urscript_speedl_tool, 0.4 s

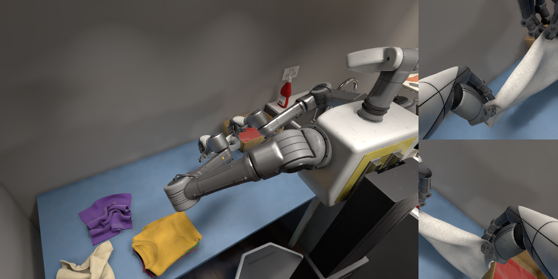R 185 887 1075, -8 99 11, -58 -14 80, 1, tips 18 45 132, 25 63 135, 7 63 135, -11 58 131. L 37 926 964, -6 99 13, 43 14 -89, 8, tips 17 -42 133, 25 -65 135, 7 -66 136, -11 -60 132. Base. Camera 1081, 4 66 75, 100 -5 0

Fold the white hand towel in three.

speedl(in_tool([0.026, -0.040, 0.120, -0.01, 0.01, 0.03]), a=5) # right
rq_move(255) # right
set_thumb([0.000, 0.000, 0.000]) # right
set_index([0.000, 0.000, 0.000]) # right
set_middle([0.000, 0.000, 0.000]) # right
set_ring([0.000, 0.000, 0.000]) # right
speedl(in_tool([-0.018, 0.049, 0.118, -0.01, 0.00, -0.04]), a=5) # left
rq_move(255) # left
set_thumb([0.000, 0.000, 0.000]) # left
set_index([0.000, 0.000, 0.000]) # left
set_middle([0.000, 0.000, 0.000]) # left
set_ring([0.000, 0.000, 0.000]) # left
set_base([0.000, 0.000, 0.000])
